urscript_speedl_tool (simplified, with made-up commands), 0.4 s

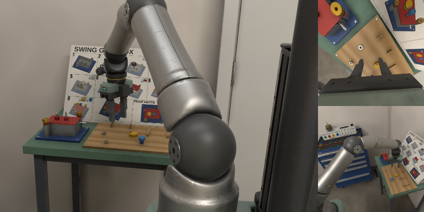R -122 436 1208, 4 100 -3, 63 -1 78, 44. Base. Camera 502, 1 31 95, 100 -4 0

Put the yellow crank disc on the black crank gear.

speedl(in_tool([-0.103, 0.045, 0.055, 0.00, -0.04, -0.51]), a=5)
rq_move(152)
set_base([0.000, 0.000, 0.000])
